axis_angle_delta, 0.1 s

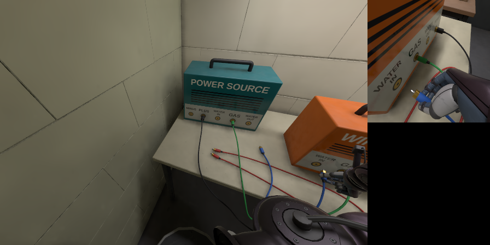R 84 -619 882, 55 -6 -83, -67 -64 -39, 10, tips 14 27 104, 20 50 106, 5 50 105, -8 36 47, -18 35 43. Base. Head -24 43. Camera 124 -37 1362, 67 -30 -68, -41 -91 0

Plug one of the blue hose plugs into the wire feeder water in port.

position: 0.3 -1.3 -1.6; rotation: -0.37 0.87 -0.32 1.1; gripper: 0.0; thumb: 0.4 2.3 -1.0; index: -0.3 -1.5 -0.6; middle: 0.0 -0.9 -0.5; ring: 0.0 0.0 0.0; little: 0.0 0.0 0.0
base: 0.0 0.0 0.0
head: 0.0 0.1
